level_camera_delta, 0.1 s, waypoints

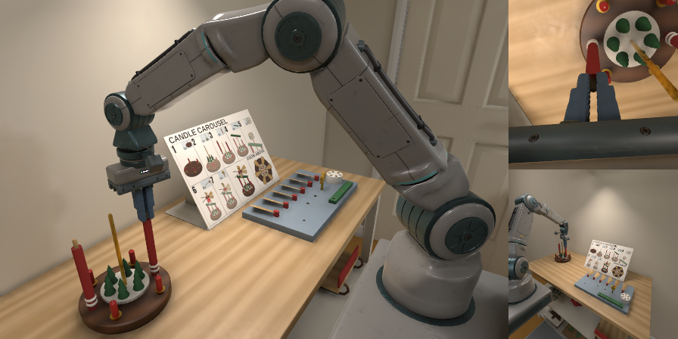R -235 356 588, -2 100 1, -71 -1 -71, 7. Base. Camera 544, 0 40 92, 100 1 0

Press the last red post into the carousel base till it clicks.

R500504500500500498493 B500500500
